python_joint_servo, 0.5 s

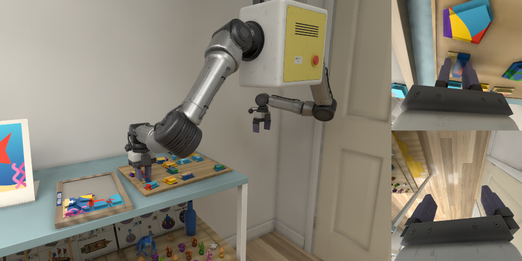R joints -8 38 -7 118 37 -101 22, 338 -356 940, 0 0 -100, 0 -100 0, 94. L joints -19 46 -1 108 42 -84 7, 302 449 888, 0 0 -100, -11 -99 0, 26. Torso joints 520. Base. Camera -565 892 1287, 75 -62 -23, -64 -77 -2
right.servo_j([-0.134, 0.659, -0.121, 2.056, 0.639, -1.755, 0.386])
right.gripper.move(0.094)
left.servo_j([-0.330, 0.795, -0.010, 1.887, 0.740, -1.462, 0.120])
left.gripper.move(0.026)
torso.move(0.520)
base.move(0.000, 0.000, 0.000)

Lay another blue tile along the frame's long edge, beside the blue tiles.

left.servo_j([-0.354, 0.859, 0.065, 1.918, 0.821, -1.497, 0.101])
left.gripper.move(0.022)
